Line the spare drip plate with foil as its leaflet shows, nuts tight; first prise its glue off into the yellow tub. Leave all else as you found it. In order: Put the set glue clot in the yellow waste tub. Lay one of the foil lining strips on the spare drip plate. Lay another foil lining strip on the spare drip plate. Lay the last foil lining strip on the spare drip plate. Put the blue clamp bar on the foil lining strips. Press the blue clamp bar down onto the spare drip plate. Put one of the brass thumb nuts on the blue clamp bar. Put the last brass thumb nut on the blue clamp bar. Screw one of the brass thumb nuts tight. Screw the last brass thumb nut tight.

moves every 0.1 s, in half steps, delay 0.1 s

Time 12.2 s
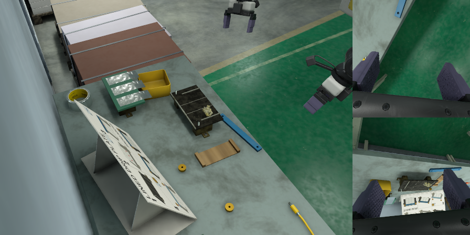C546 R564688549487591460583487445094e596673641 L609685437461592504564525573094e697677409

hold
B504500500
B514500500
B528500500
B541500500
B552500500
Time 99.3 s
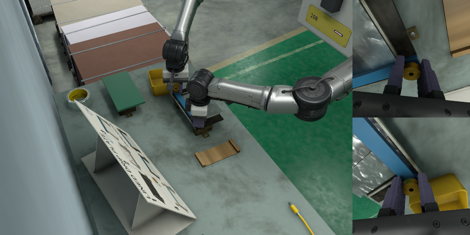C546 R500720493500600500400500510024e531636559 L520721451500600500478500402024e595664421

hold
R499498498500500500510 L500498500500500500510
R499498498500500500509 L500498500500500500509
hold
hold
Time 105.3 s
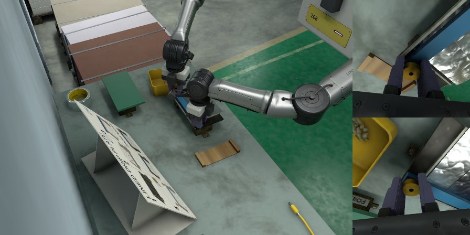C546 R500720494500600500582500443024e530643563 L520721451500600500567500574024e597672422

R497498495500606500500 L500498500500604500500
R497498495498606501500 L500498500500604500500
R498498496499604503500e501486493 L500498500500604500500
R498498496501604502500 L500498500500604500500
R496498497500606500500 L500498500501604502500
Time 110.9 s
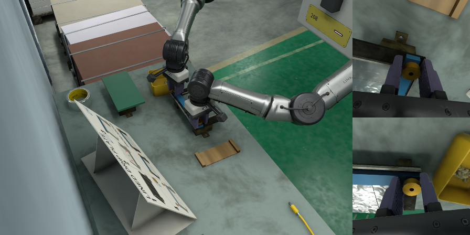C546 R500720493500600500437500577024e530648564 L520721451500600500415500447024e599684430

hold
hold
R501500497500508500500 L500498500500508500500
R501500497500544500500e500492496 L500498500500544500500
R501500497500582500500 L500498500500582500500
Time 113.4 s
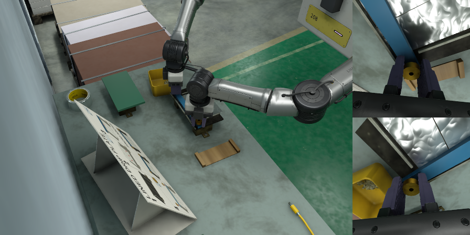C546 R500720493501600500478500402024e530641561 L520721451500600501594500466024e596668421

R496498497501604502500 L500498500499604503500
R496498497501606502500e502486490 L500498500500604500500
R497498499501606502500 L500498500500604500500
R497498499500604500500 L500498500500604500500
R497498499500604500500 L500498500500604500500
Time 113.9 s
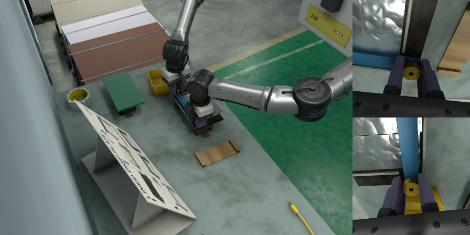C546 R500720493500600500407500463024e531638560 L520721451500600500524500403024e595665421

R499498498500598500500 L500498500500598500500e502500499
R499498498500562500500 L500498500500560500500
L500496500500522500500
hold
hold
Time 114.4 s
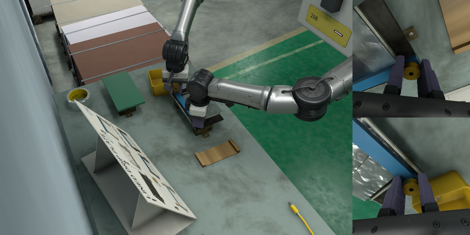C546 R500720493500600500400500510024e531637559 L520721451500600500477500403024e595665421

R499498498500500500510 L500496500500498500510
R499498498500500500509 L500496500500498500509
hold
hold
hold
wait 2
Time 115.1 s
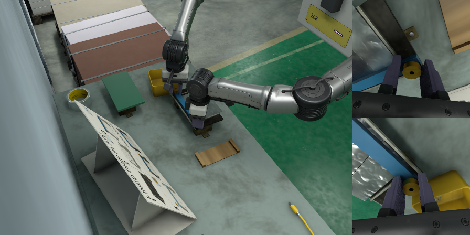C546 R500720493500600500400500510024e531637559 L520721451500600500477500403033e595665421

hold
hold
hold
R501502502500492500500 L500502500500492500500
R501502502500454500500 L500502500500454500500
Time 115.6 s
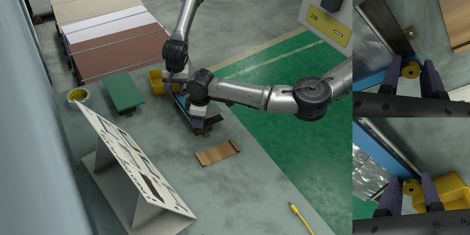C546 R500720493500600500400500509033e531637559 L520721451500600500478500402033e595665421

R500500500500414500500e499506503 L500500500500414500500
R500500500500394500500 L500498500500394500500
R500500500500390500500 L500498500500390500500
R500500500500388500500 L500500500500390500500
R500500500500390500500 L500502500500390500500
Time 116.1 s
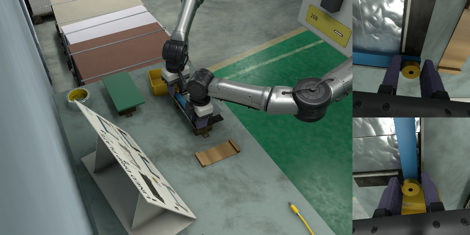C546 R500720493501600500435500424033e531640560 L520721451500600500567500426033e596667421

R501500502500390500500 L500500500500388500500
R498500501498390501500 L500500500500390500500
R500500500498390501500e499502503 L500500500500390500500e500504500
R500500500500390500500 L500500500500390500500e502516504
R499500498500390500500 L500500500500390500500
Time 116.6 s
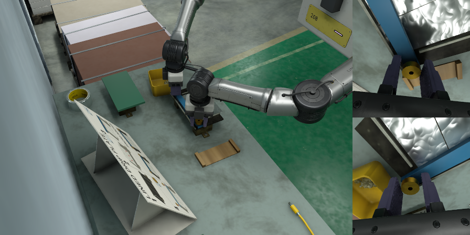C546 R500720493500600500522500403033e530642562 L520721451500600500600500510033e596669421

R500500500500388500500 L501502502502390499500
R501500502500390500500 L500500500500390500500
R500500500500390500500 L500500500500388500500
R500500500500388500500 L500500500500388500500
R500500500500390500500 L500500500500390500500
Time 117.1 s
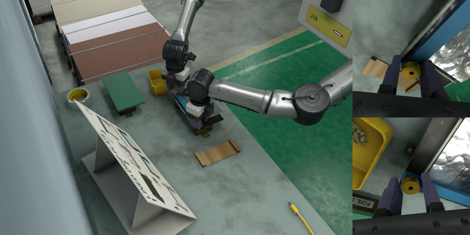C546 R500720493500600500598500480033e530644563 L520721451500600500532500595033e597673423

R500500500500390500500e500500500 L500500500500390500500
R500500500500390500500 L500500500500390500500e503520510
R500500500499390498500 L500500500502390499500
R501502502499390498500 L500502500502390499500
R500498500500390500500 L500500500499390498500
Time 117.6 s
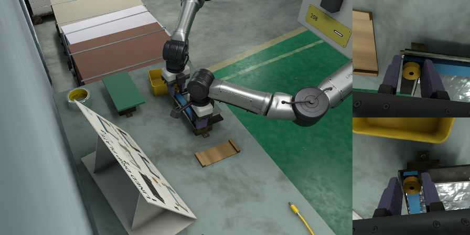C546 R500720493501600500574500567033e530646564 L520721451499600501443499582033e598677425

R499500498500388500500 L500500500499390498500
R499500498500390500500 L500500500500390500500
R500502500500390500500e501500502 L500500500500390500500
R501500502500390500500 L500500500500390500500
R500498500500396500496 L500500500499396498496e503522519
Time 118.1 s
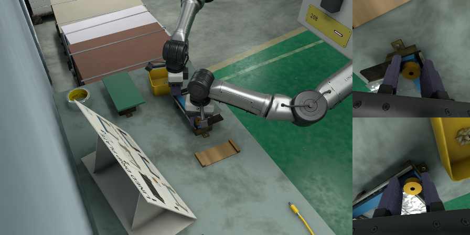C546 R500720493500600500479500598033e530647564 L520721451499600500400499492033e598681427

R500500500500426500500 L500500500500426500500
R500502500500460500500 L501502502500460500500
R500502500500484500500 L500500500500484500500
R499500498
hold
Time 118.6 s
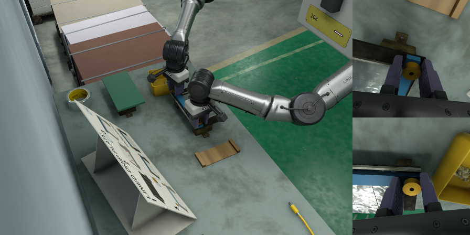C546 R500720493500600500436500577029e530647564 L520721451500600500415500447029e598684430

R500498500500500500471 L500500500500500500471
hold
R502500499
hold
R502500499500508500500 L500500500500508500500
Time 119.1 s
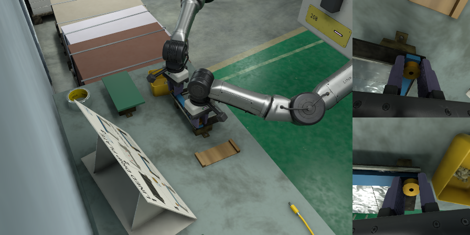C546 R500720493500600500436500577024e530647564 L520721451500600500415500447024e599684429

R502500499500542500500 L500500500500544500500
R502500499500580500500 L500500500500580500500
R502500499500598500500 L500500500500598500500
R502500499500600500500e500488496 L500500500500602500500
R504500498500600500500 L500500500500602500500
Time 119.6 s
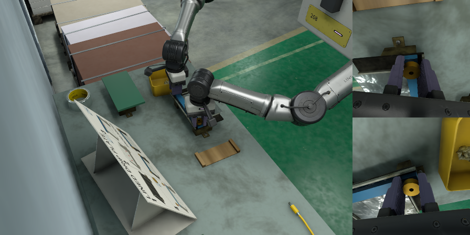C546 R499720493500600500490500599024e530647564 L520721451500600500400500504024e598680427

R503500496500602500500 L500500500500602500500
R503500496500602500500 L500500500501600502500
R503500496500602500500 L500500500501602502500
R502500495500602500500 L500500500501602502500
R502498495500602500500 L500500500501602502500
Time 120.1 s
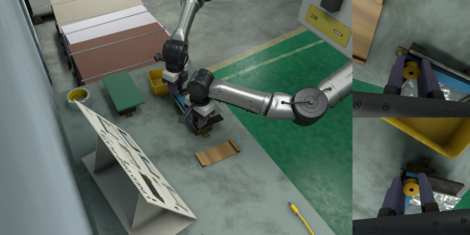C546 R500720494500600500581500559024e530646564 L520721451500600500454500589024e597675424

R502498495500600500500 L500500500501600502500
R500498496500602500500e501490493 L500500500501602502500e500496496
R499498494498602501500 L500500500501602502500
R499498494498602501500 L500500500501602502500
R499498494498600501500 L500500500501600502500
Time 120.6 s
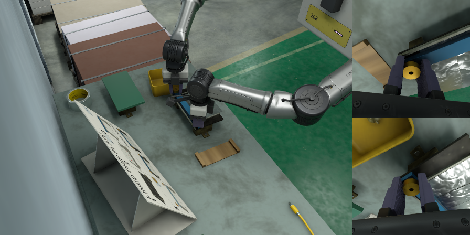C546 R500720494501600500595500469024e530644563 L520721451500600500546500589024e597673423

R499498494500600500500 L500500500500602500500
R497498495500602500500 L500500500500602500500
R497498495499602503500e499488489 L500500500500602500500
R497498495499602503500 L500500500500602500500
R496498496501598502500 L500498500501598502500
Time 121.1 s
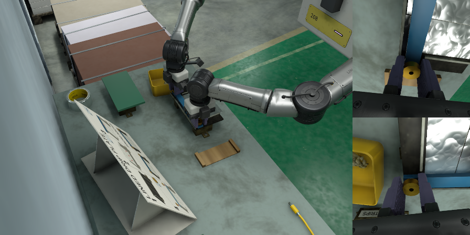C546 R500720493501600500532500405024e530642562 L520721451500600500599500514024e596669422

R496498496500584500500 L500498500501582502500
R496498497498568501500 L500498500500566500500
R496498497499560503500 L500498500500558500500
R496498497501558502500 L500498500500558500500
R496498497500558500500 L500498500500558500500
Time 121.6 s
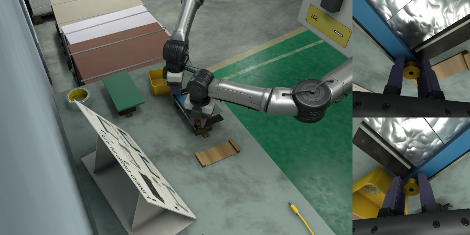C546 R500720493500600500474500403024e530641561 L520721451500600501590500457024e596667421

R496498497500560500500 L500498500498556501500
R496498497500560500500e502490495 L500498500498558501500
R496498497498560501500 L500498500500558500500
R497498499501560502500 L500498500500558500500
R497498499501560502500 L500498500500558500500
